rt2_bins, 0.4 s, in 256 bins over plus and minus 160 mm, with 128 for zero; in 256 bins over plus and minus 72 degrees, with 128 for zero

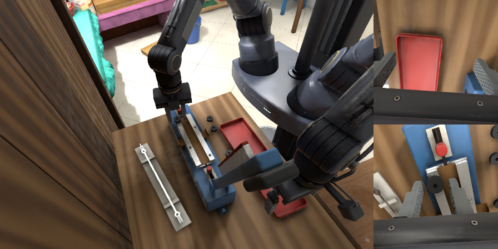R 498 -32 113, -1 0 -100, -94 34 1, 36. L 390 366 126, 0 0 -100, 99 -13 0, 110. Base. Camera 658 457 666, -24 -60 -76, -88 47 -10

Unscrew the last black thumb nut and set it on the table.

0 128 128 122 128 128 126 227 128 128 128 128 128 128 0 128 128 128
